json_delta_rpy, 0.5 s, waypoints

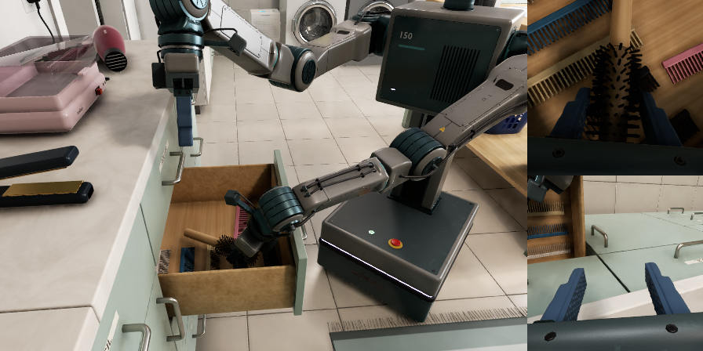R 862 -158 881, 31 27 -91, 55 73 41, 58. L 760 -156 548, 4 -53 -85, -98 -17 6, 48. Camera 1165 258 1142, -64 -53 -56, -64 77 0

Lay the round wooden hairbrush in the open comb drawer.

{"right": {"position": {"x": -0.1, "y": 0.1, "z": 0.0}, "rotation": {"roll": 0.1, "pitch": 0.0, "yaw": -0.1}}, "left": {"position": {"x": -0.4, "y": -7.9, "z": -26.5}, "rotation": {"roll": 0.1, "pitch": 0.0, "yaw": -0.5}, "grip": 0.35}}
